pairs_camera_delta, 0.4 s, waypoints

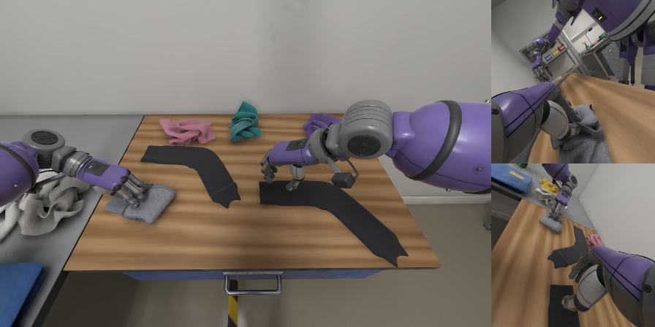R 83 43 472, -1 64 77, -87 -38 31, 35, tips 15 22 125, 21 71 125, 4 71 125, -13 72 121. L -295 99 521, 33 66 68, -92 8 38, 0, tips 14 -37 124, 22 -51 126, 5 -52 126, -12 -47 122. Base. Head 0 50. Camera 1303, 0 -64 -77

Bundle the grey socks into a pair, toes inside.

R: position x=+0 y=+0 z=+0 grip=+1 thumb thumb_x=+0 thumb_y=+0 thumb_z=+0 middle middle_x=+0 middle_y=+0 middle_z=+0 ring ring_x=+0 ring_y=+0 ring_z=+0 | L: position x=-2 y=+11 z=-5 rotation rx=+0.0 ry=-1.2 rz=-1.4 thumb thumb_x=+4 thumb_y=-28 thumb_z=-12 index index_x=-4 index_y=+18 index_z=-9 middle middle_x=-1 middle_y=+10 middle_z=-5 ring ring_x=+0 ring_y=+0 ring_z=+0 | base forward=+0 left=+0 turn_left=+0.0 | head pan=-0.1 tilt=-0.2
